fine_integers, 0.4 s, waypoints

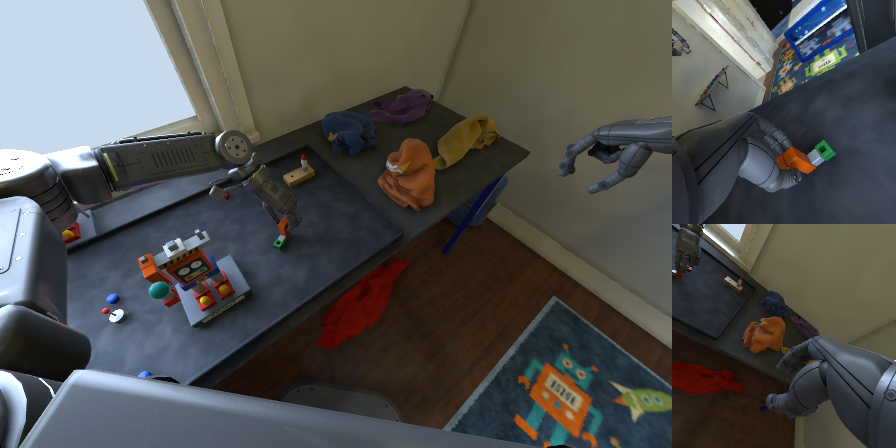R 498 -316 283, 0 0 -100, 86 50 0, 31, tips 13 18 105, 20 61 106, 5 61 106, -8 34 56, -18 33 50. L 503 200 57, 0 0 -100, 25 97 0, 26, tips 13 -20 104, 20 -59 105, 5 -59 105, -8 -34 52, -18 -33 46. Base. Camera 155 28 552, 59 7 -80, 14 -99 1
49829,-31570,28286,15663,27203,-15,3054,1253,1808,10479,1994,6122,10594,546,6122,10560,-828,3365,5553,-1754,3289,5002,50309,20025,5685,-3975,-31146,75,2635,1261,-1988,10449,2028,-5873,10532,525,-5893,10524,-820,-3415,5177,-1836,-3320,4649,0,0,0

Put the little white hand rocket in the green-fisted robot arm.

49877,-31644,28241,15674,27216,9,3066,1266,1792,10481,1992,6128,10593,544,6128,10557,-836,3419,5493,-1728,3293,5008,50251,22027,11251,-727,-31393,-13,1216,1266,-2549,10452,2031,-5280,10538,524,-5298,10529,-820,-3415,5577,-1736,-3320,5049,0,1,1
